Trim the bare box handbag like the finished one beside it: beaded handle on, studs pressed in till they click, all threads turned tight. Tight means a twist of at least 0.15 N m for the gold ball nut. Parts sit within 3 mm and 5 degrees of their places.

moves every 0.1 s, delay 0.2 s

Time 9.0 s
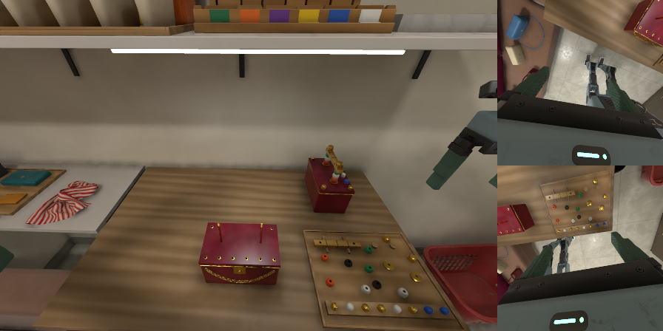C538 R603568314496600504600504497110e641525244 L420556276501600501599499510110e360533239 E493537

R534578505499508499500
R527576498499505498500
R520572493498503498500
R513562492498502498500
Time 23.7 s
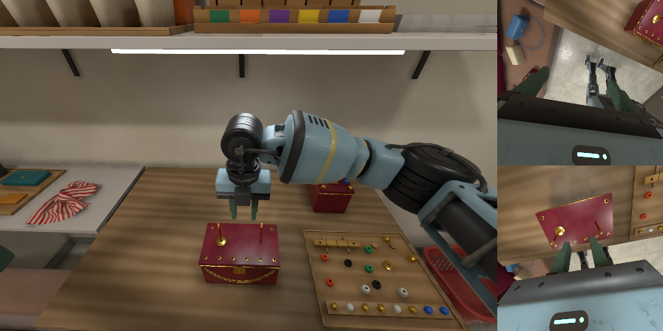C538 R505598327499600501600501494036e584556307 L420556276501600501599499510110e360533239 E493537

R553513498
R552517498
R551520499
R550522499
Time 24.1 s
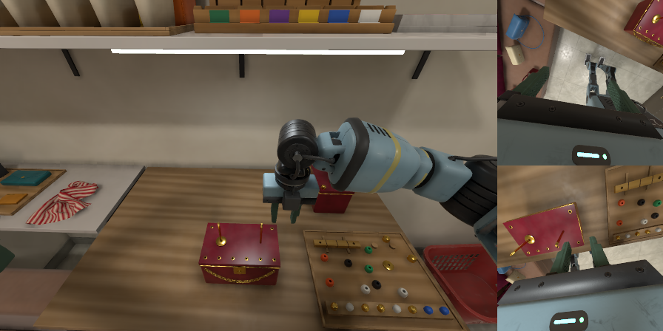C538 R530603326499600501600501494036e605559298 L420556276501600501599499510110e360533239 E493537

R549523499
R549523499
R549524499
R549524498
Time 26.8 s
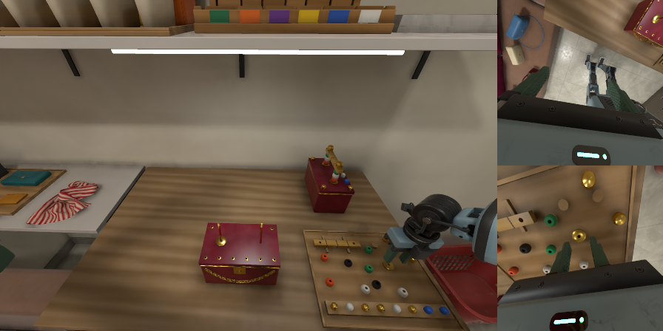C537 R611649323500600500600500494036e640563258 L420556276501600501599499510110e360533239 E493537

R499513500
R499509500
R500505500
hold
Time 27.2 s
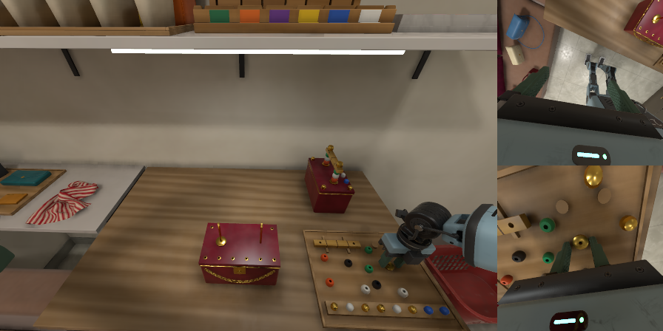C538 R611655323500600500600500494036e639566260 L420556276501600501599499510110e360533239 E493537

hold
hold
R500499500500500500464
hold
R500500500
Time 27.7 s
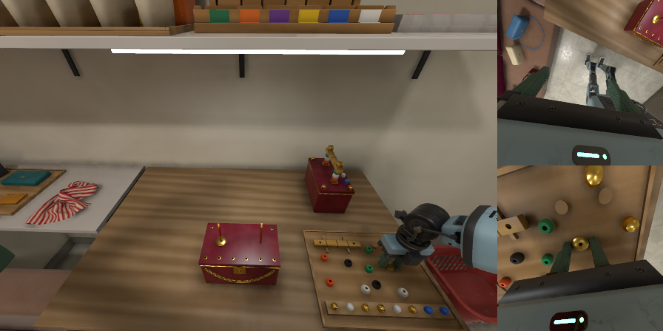C538 R611656323500600500600500494033e639566260 L420556276501600501599499510110e360533239 E493537

hold
R500493500
R500481500
R495472501
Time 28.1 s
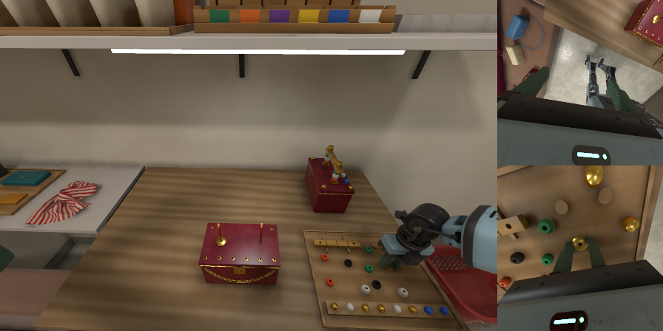C538 R611654323500600500600500494029e639565259 L420556276501600501599499510110e360533239 E493537

R485468501
R474468500
R464469501
R458471501
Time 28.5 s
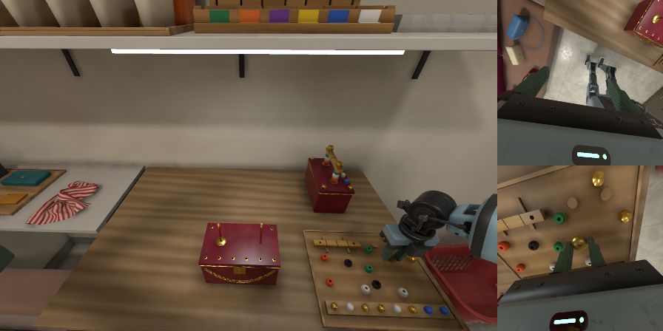C537 R604641323500600501600500494029e640562258 L420556276501600501599499510110e360533239 E493537

R456472501
R456473500500500501500e489498521
R456474500e487497523
R456474501
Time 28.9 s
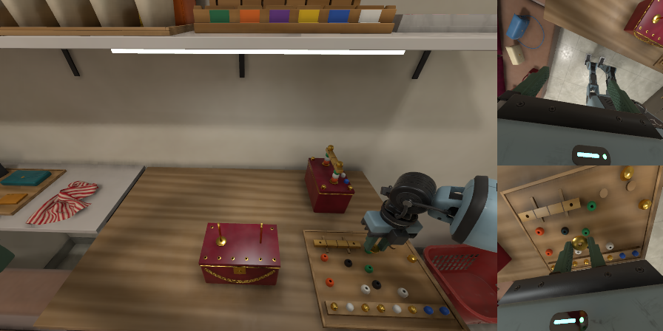C538 R586628324500600501600500494029e637562266 L420556276500600501599499510110e360533239 E493537

R455474501
R455474501
R456473501
R456473501
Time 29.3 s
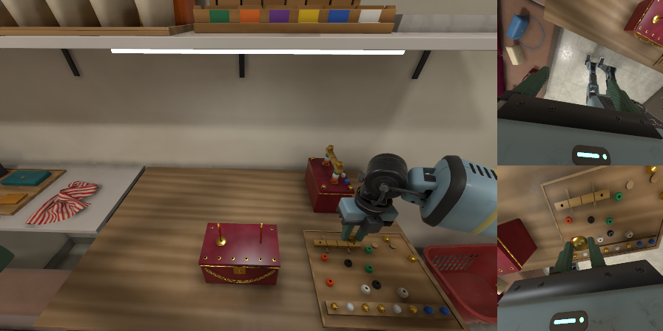C538 R566616324500600501600501494029e629561278 L420556276500600501599499510110e360533239 E493537

R455475501
R454477501e467491529
R453479501
R452483501
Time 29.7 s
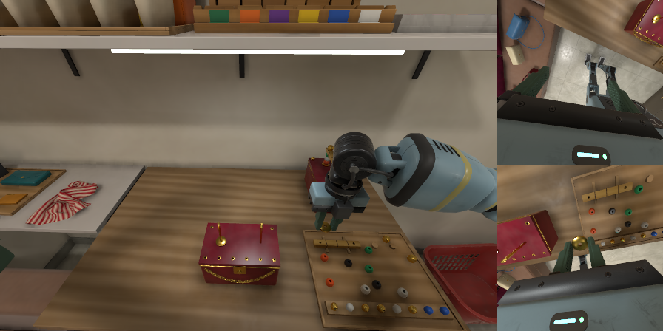C538 R546605325499600501600501494029e616559291 L420556276500600501599499510110e360533239 E493537

R451488500
R453493501
R457497501
R464502500
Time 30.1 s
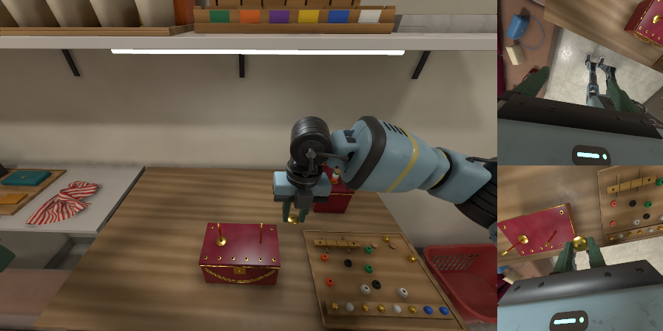C538 R524599326500600500600501494029e598557302 L420556276500600501599499510110e361533239 E493537

R472505500
R481507500
R490508500
R497506500
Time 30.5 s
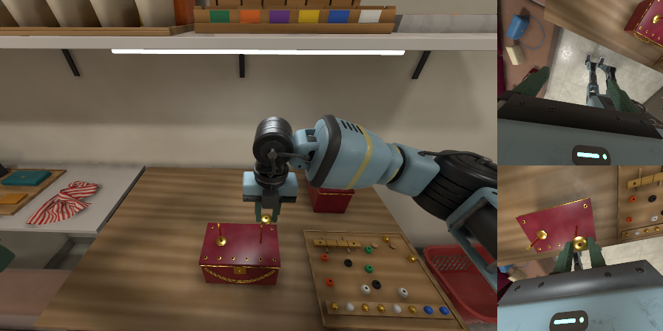C538 R511601326499600500600501494029e586558307 L420556276500600501599499510110e361533239 E493537

hold
hold
R500500500
hold
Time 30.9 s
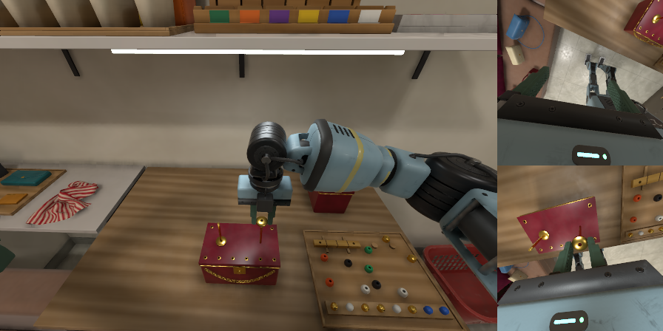C538 R510603326499600500600501494029e585559307 L420556276501600501599499510110e360533239 E493537

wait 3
R500503501
R500505501
R500507500
R500508500
R501511500
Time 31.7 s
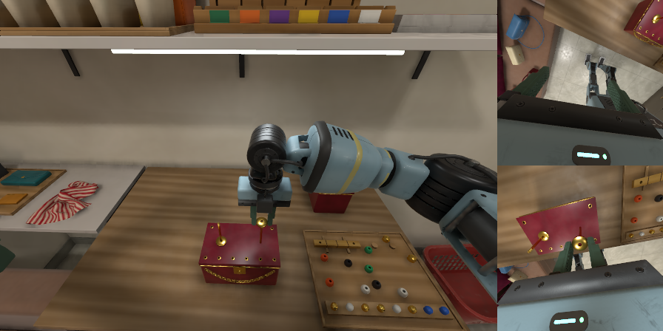C538 R510604326499600500600501494029e585560307 L420556276501600501599499510110e360533239 E493537

R501515500
R500520500
R500525500
R500527499
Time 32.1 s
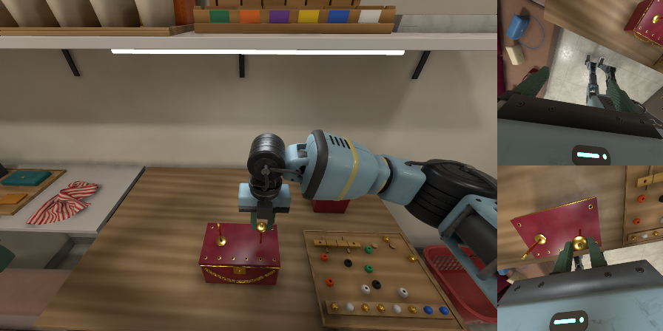C538 R511611326499600500600501494029e586563306 L420556276501600501599499510110e360533239 E493537

R500525499
R500521500
R500517500
R500513499
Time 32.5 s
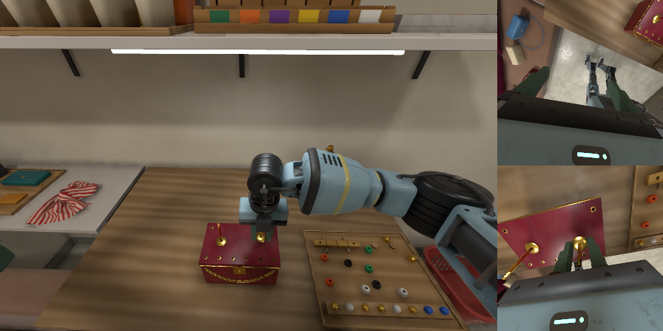C538 R511622326499600500600501494029e586569305 L420556276501600501599499510110e360533239 E493537

R500508500
R500504500
hold
hold
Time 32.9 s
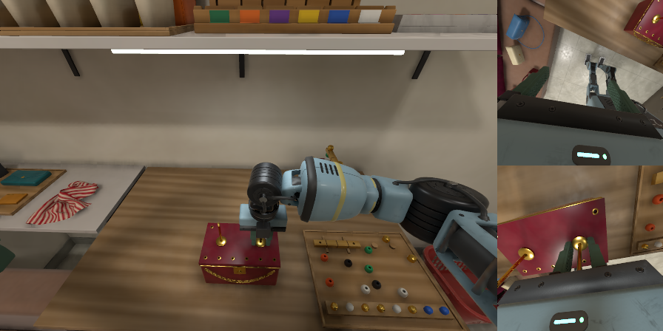C538 R511626326499600500600501494029e586571305 L420556276501600501599499510110e360533239 E493537

R500500500500500500510
R500500500500500500508
hold
hold
R500493500
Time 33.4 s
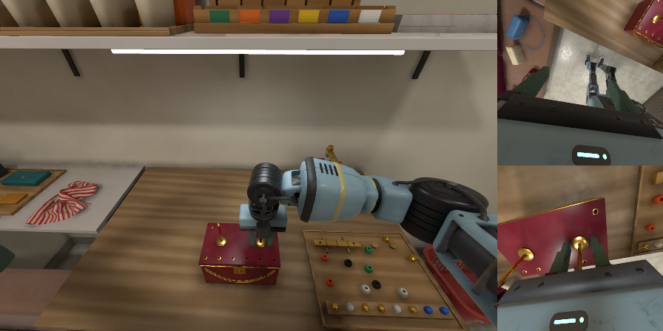C538 R511626326499600500600501494037e586571305 L420556276501600501599499510110e360533239 E493537

R500480500
R500466501
R500457500
R502456500
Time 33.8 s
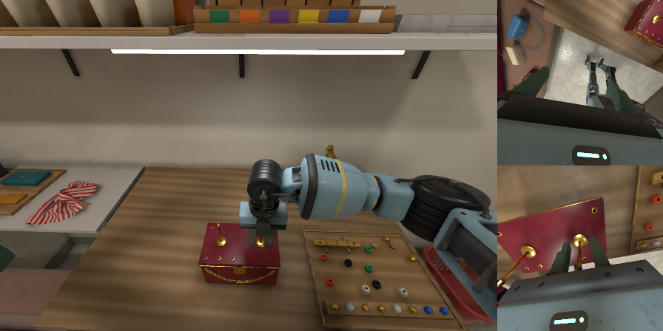C538 R510620326499600501600501494037e586567305 L420556276501600501599499510110e360533239 E493537

R505461499
R512471497
R521483494
R530497492
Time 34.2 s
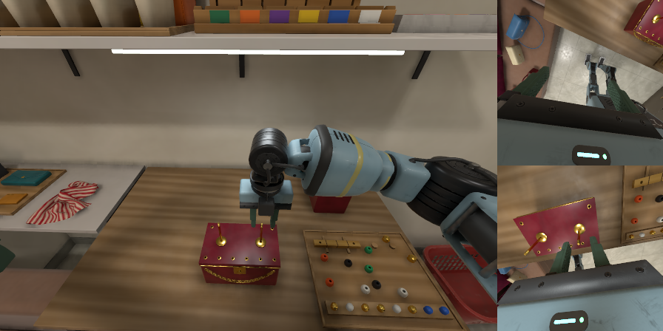C538 R512602326499600501600501494037e588558306 L420556276501600501599499510110e361533239 E493537

R536512490e536503487
R539525489
R538533489
R536537489
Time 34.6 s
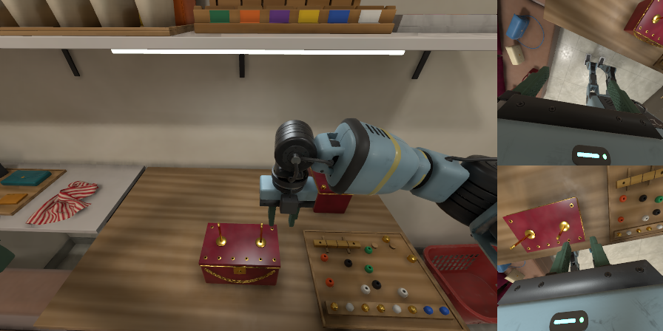C537 R526603321499600501600501494037e603559300 L420556276501600500599499510110e360533239 E493537

R535540489
R535540489
R535540490
R532538491
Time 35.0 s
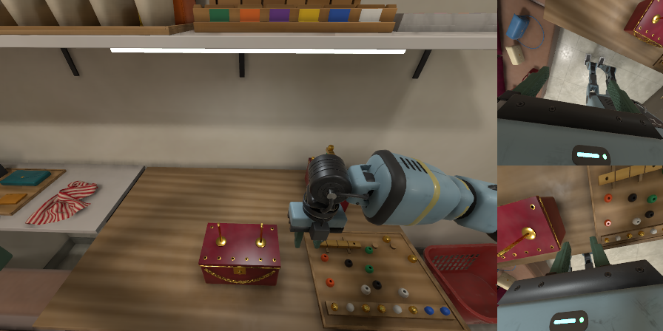C538 R542620317499600501600501494037e617566288 L420556276501600501599499510110e360533239 E493537

R528535491
R524530493
R519525495
R512520497
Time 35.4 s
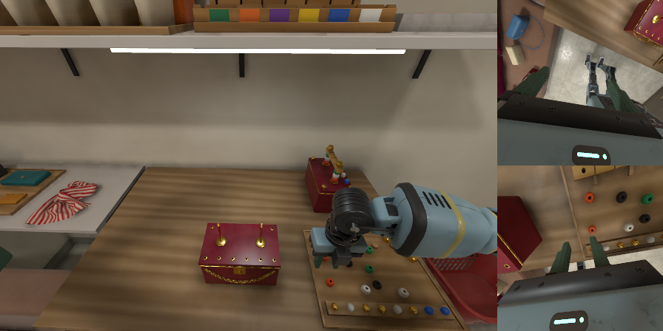C538 R556636312499600501600501494037e626570278 L420556276501600501599499510110e360533239 E493537

R505515498
R502508499
hold
R500500500
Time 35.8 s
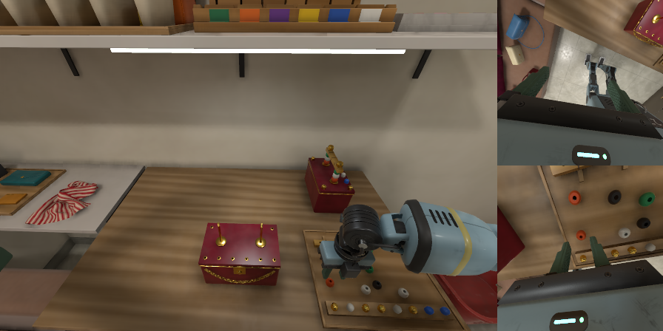C538 R560644311499600501600501494037e628572276 L420556276501600501599499510110e360533239 E493537

hold
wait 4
R500509500500500500494
R501517500
R501519499
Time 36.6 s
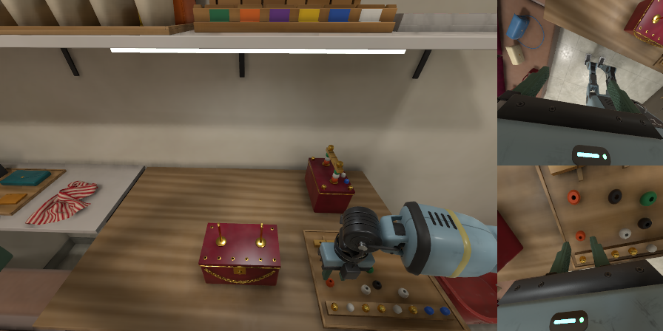C537 R560646311499600501600501494031e627573276 L420556276501600501599499510110e361533239 E493537

R500517499
R500513500e496502502
R500509500
R500504500
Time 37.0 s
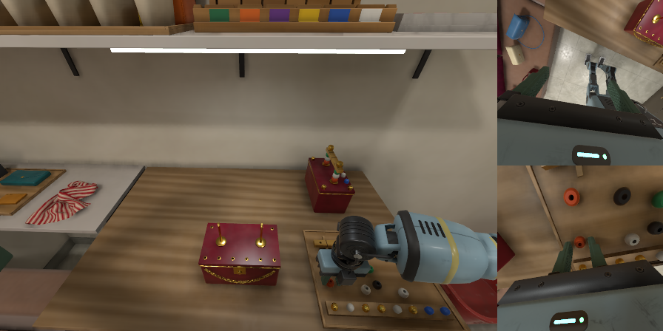C538 R560654311500600501600500494031e626575276 L420556276501600501599499510110e360533239 E493537

hold
R500500500
hold
R500500500500500500470
hold
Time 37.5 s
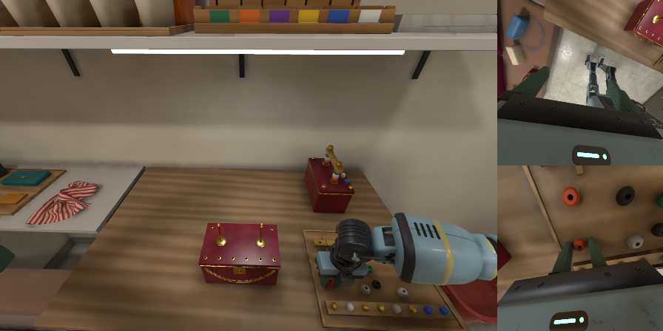C538 R560655311500600501600501494031e626576276 L420556276501600501599499510110e360533239 E493537

hold
hold
R500498500
R500488500
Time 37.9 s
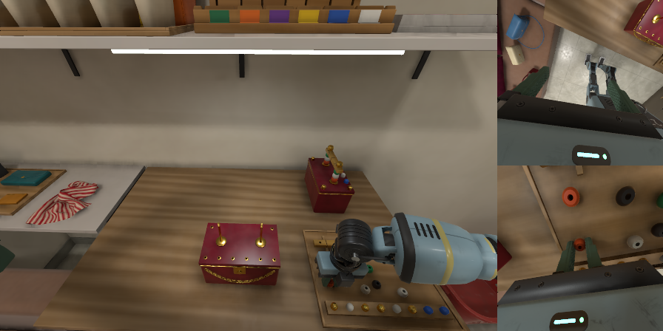C538 R560655311500600501600501494021e626576276 L420556276501600501599499510110e360533239 E493537

R499475501
R493464502
R486458503
R479457505
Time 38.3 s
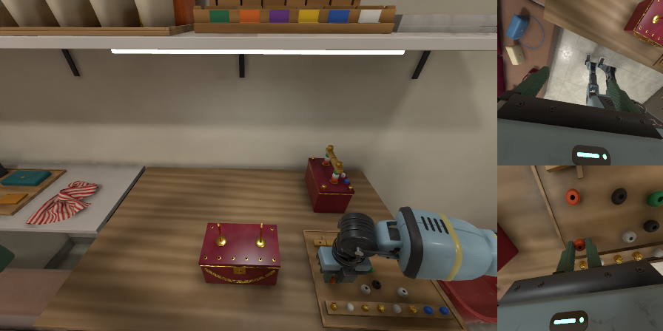C537 R559645312499600501600501494021e627572277 L420556276501600501599499510110e360533239 E493537

R473459506
R470461507
R468462507
R467462507e473486526
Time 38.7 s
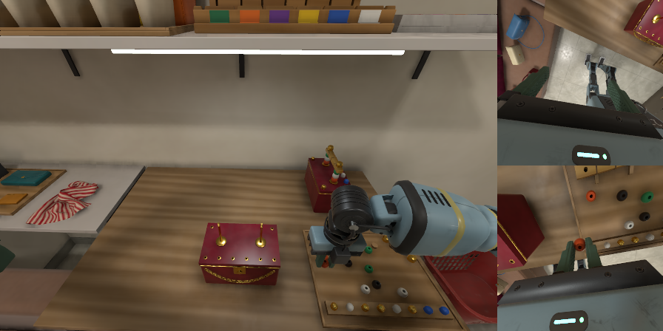C538 R548626314499600501600501494021e621568285 L420556276500600501599499510110e360533239 E493537

R466463507
R465465507
R463467508
R460472509
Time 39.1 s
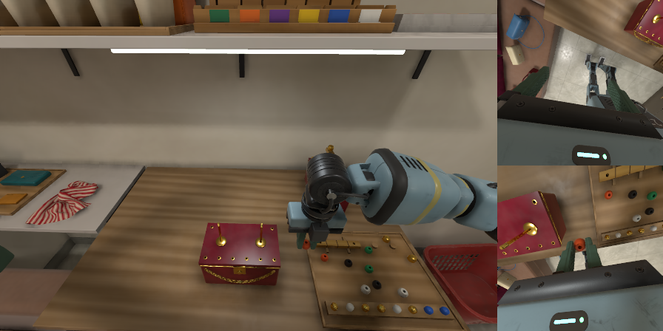C538 R533610317499600501600501494021e608562296 L420556276500600501599499510110e360533239 E493537

R457477509500500500500
R454483509
R452488510
R452494510
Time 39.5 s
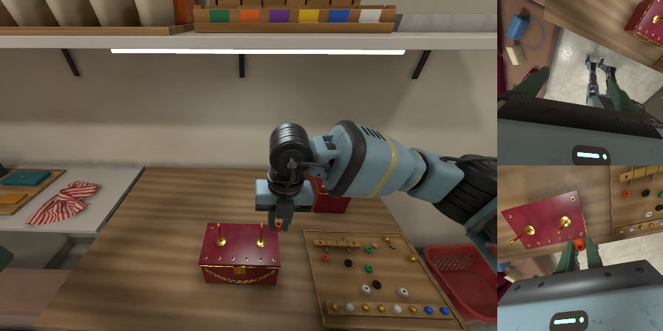C538 R514599321500600500600500494021e589557306 L420556276500600501599499510110e360533239 E493537

R453499510
R457502509
R462503507
R470505506
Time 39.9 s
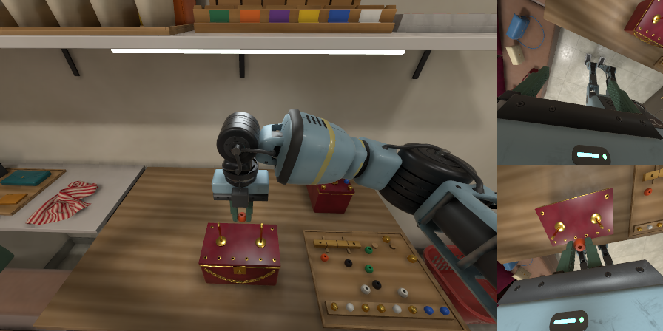C538 R494598325500600500600500494021e569556310 L420556276500600501599499510110e361533239 E493537

R477507505
R487508503
R495508501501500500500
R499505500
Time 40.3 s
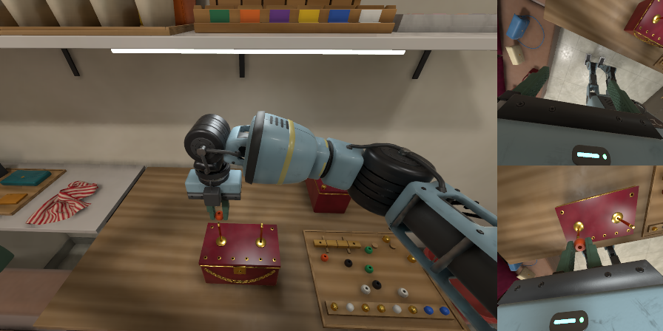C538 R483600328500600500600500494021e558556310 L420556276501600501599499510110e361533239 E493537

hold
R501500500
hold
hold
hold
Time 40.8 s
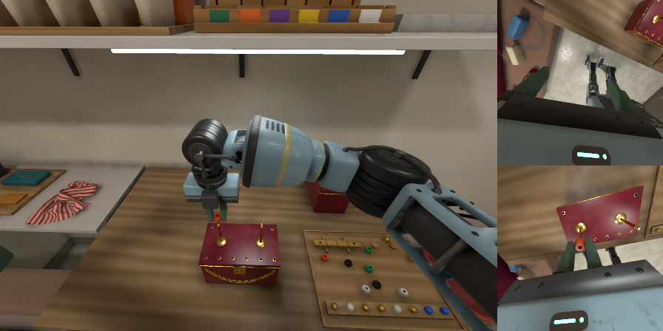C538 R483602328500600501600500494021e558557310 L420556276501600501599499510110e360533239 E493537

hold
R500503499
R501505499
R501507499
R500508499500500501500
R499511500
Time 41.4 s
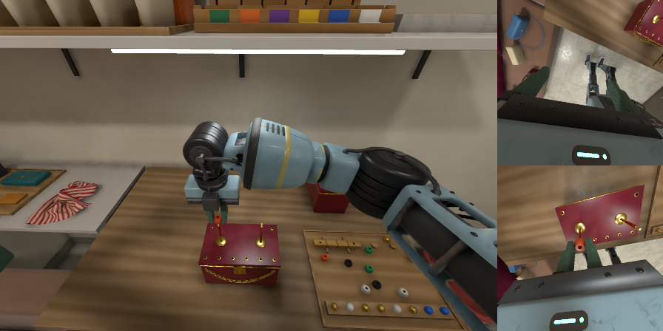C538 R483603327500600501600500494021e559558309 L420556276501600501599499510110e360533239 E493537

R500514500
R500519499
R500523500
R500525500
